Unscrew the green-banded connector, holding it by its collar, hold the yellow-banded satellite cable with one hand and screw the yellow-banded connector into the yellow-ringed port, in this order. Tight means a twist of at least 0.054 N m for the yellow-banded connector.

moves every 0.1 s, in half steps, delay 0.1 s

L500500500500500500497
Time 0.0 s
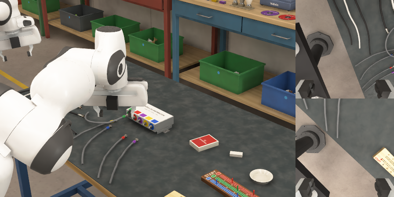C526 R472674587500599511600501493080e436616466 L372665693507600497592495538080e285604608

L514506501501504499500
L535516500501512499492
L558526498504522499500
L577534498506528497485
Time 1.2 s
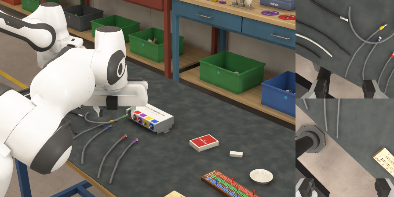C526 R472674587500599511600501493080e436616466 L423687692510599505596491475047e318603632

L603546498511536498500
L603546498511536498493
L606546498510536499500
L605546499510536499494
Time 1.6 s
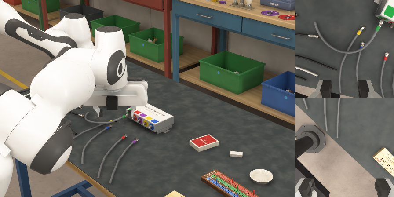C526 R472674587500599511600501493080e436616466 L446697691512599509585494448034e336610641

L602548499511540498500
L599552499513544499496
L585556501511534501500
L566560504504514499497
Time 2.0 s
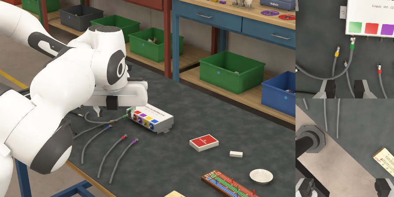C526 R472674587500599511600501493080e436616466 L467708691514598513567500425024e352623647

L544556506
L521550508
L507534505
hold
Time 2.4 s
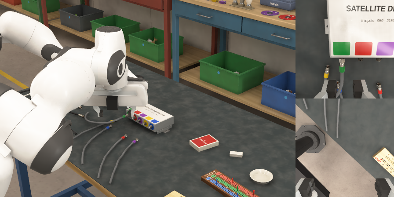C526 R472674587500599511600501493080e436616466 L473719692515598513566500425021e359630650

L500502500501500499500
hold
hold
L500508503
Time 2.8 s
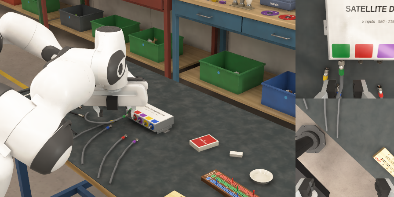C526 R472674587500599511600501493080e436616466 L473719692516598513566500425021e359630650

L497520506
L497532508
L500538508
L503538506501502499500
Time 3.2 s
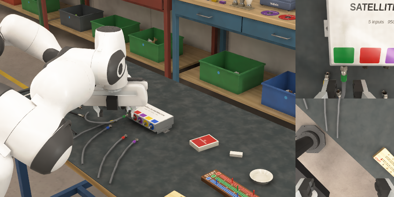C526 R472674587500599511600501493080e436616466 L473725694516598513566500425021e361633651

L501532504
L503522503
L504516502500500500486
L503510500
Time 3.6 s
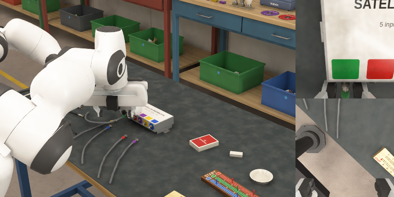C526 R472674587500599511600501493080e436616466 L473731695516598514565500424021e362636652

hold
hold
L500500500
hold
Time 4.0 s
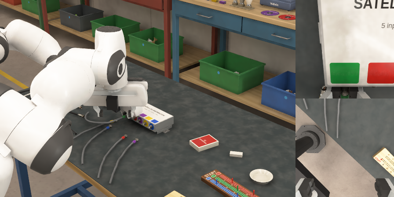C526 R472674587500599511600501493080e436616466 L474731695516598514565500424011e363636652

hold
L500500500492500494500
L500500500481500485500
L500502500473500476500
L501500499466498472500
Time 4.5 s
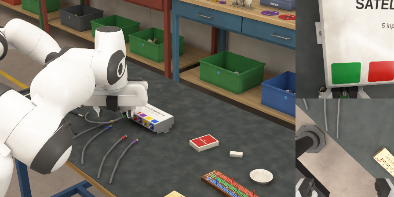C526 R472674586500599511600501493080e436616466 L474731694527596501564483425011e359635657

L501500499466498472500
L501500499471500475510
L501500499482500484500
hold
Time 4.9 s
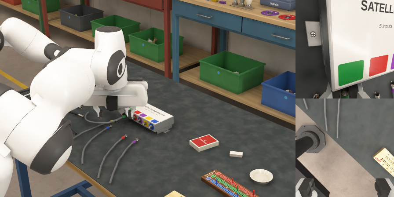C526 R472674587500599511600501493080e436616466 L474731694544588481558456432011e353637667

hold
R500500500
L499502501511500512500
L499502501530500527500
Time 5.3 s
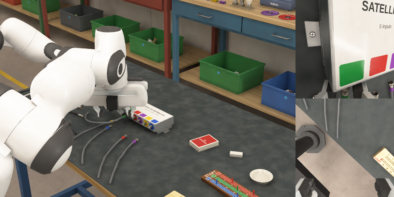C526 R472674587500599511600501493080e436616466 L474732695541590484560460431021e355637665

L500500497546500539500
R500500500 L499498501556500546500
L498496504557500548500
L499496501553500543500
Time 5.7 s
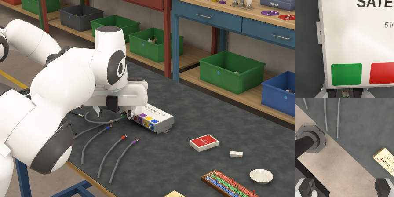C526 R472674587500599511600501493080e436616466 L473732695510598519565508424021e365637649

L499496501542500534500
L499498501529500523486
L500498503516500512500
R499500501
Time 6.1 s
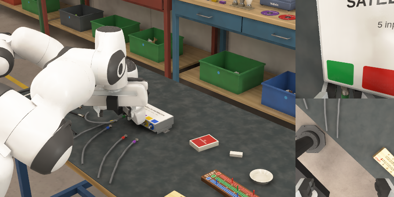C526 R472674586500599511600501493080e436616466 L473731695493591541561536429021e370641641

hold
R500500500
L500500500
hold
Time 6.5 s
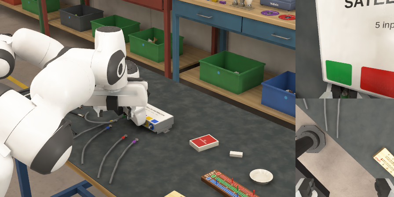C526 R472674586500599511600501493080e436616466 L473731695492591541561537430011e370642641

L500502500486500491500
L501502499466500472500
L500504497448500455500e452464569
R500500500 L500504497436500448500
